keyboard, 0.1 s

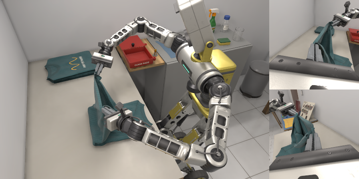R -203 697 876, -22 24 -95, -96 -20 17, 4. L -134 697 620, -66 24 71, 75 20 63, 3. Base. Camera 1748, -1 68 73, 100 1 0

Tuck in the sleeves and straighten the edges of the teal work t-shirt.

R> x4 L> z3 B 2 0 0.0
